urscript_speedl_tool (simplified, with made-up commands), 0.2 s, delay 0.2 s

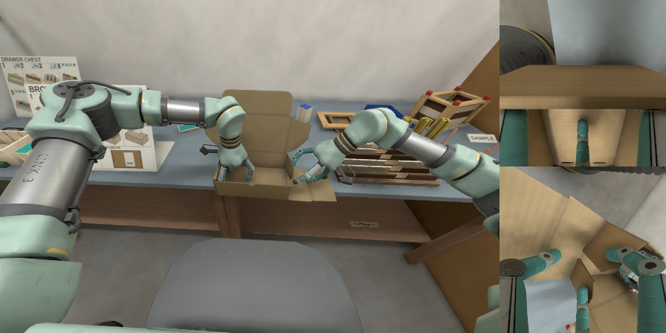R 169 415 378, -57 82 5, -82 -57 7, 71, tips 0 -42 146, 39 21 146, -39 21 146. L -55 447 396, 0 100 -1, -42 1 91, 71, tips 0 44 146, 38 -22 147, -37 -22 147. Base. Head 3 45. Camera 465, 0 71 71, 100 0 0

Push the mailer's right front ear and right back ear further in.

right: speedl(in_tool([0.000, 0.062, 0.045, 0.00, 0.00, 0.00]), a=5)
right: rq_move(106)
right: set_thumb([0.000, 0.000, 0.000])
right: set_index([0.007, 0.012, 0.004])
right: set_middle([-0.013, 0.006, 0.003])
left: speedl(in_tool([-0.001, 0.001, -0.001, 0.00, -0.04, 0.00]), a=5)
left: rq_move(123)
left: set_thumb([0.000, 0.000, 0.000])
left: set_index([0.000, 0.000, 0.000])
left: set_middle([0.000, 0.000, 0.000])
set_base([0.000, 0.000, 0.00])
set_head([0.00, 0.00])
